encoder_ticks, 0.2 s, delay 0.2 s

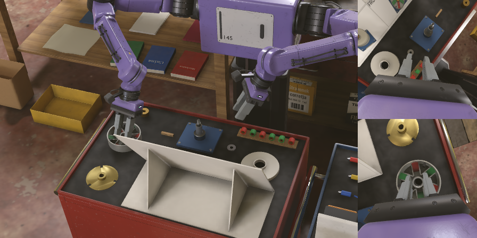R joints 121 60 50 113 53 70 49, 565 -289 43, 48 -8 -87, -18 -98 0, 30. L joints 126 52 65 123 92 61 -15, 455 77 133, 23 -44 -87, -90 -44 -1, 30. Torso joints 789. Base. Camera 1761 471 1403, -66 -31 -69, -35 93 -8
3430,2728,2622,3333,2648,2844,2601,30,3480,2634,2783,3444,3096,2746,1877,30,789,0,0,2048

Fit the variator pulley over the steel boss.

3430,2729,2621,3332,2648,2844,2601,21,3481,2859,2710,3447,3145,2898,1371,30,789,0,0,2048
